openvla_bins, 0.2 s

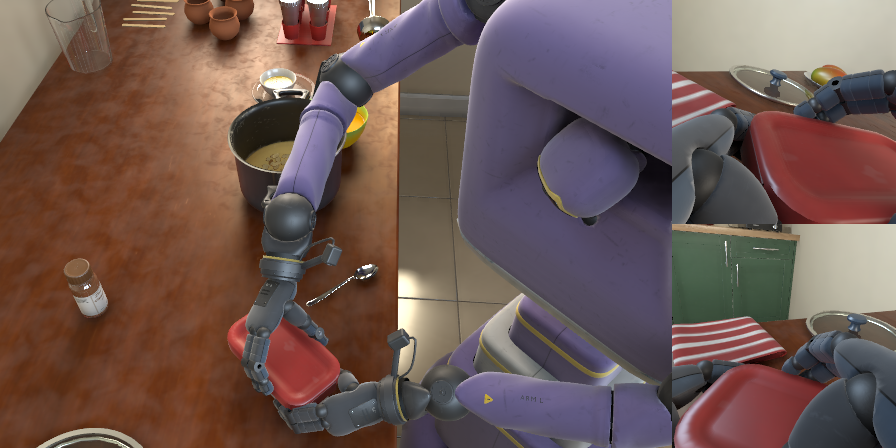R -62 193 894, 36 88 29, -71 47 -53, 83, tips 19 -14 103, 26 95 105, 7 95 105. L -39 233 908, -62 -13 77, 70 -52 48, 70, tips 17 -1 106, 26 -87 107, 7 -87 107. Camera 1597, 0 -68 -73

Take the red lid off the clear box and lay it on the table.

128 128 128 127 128 127 243 128 125 128 128 129 128 128 129 128 128 128 128 128 128 128 170 128 128 128 128 128 128 128 128 128
